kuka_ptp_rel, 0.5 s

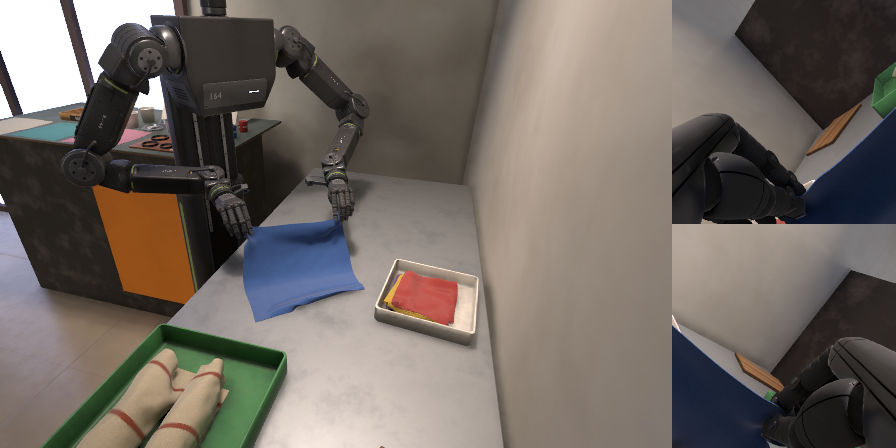R joints -19 34 -51 122 -74 -68 96, 339 -139 916, 63 -7 -77, 75 -20 63, 0, tips 14 36 104, 19 44 106, 4 39 105, -11 38 102, -23 40 92. L joints 23 49 -72 110 -58 -24 102, 447 73 923, 50 -38 -78, -62 47 -63, 0, tips 12 -36 105, 18 -43 106, 2 -39 106, -11 -38 102, -23 -39 92. Torso joints 851. Base. Camera 1059 -568 1383, -61 63 -48, 71 70 3

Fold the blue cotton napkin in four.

R: PTP_REL {A1 -4.82, A2 -4.53, A3 -1.49, A4 -6.34, A5 -8.93, A6 0.18, A7 5.53}
L: PTP_REL {A1 -8.23, A2 2.25, A3 2.11, A4 -0.61, A5 -14.22, A6 -0.50, A7 10.25}
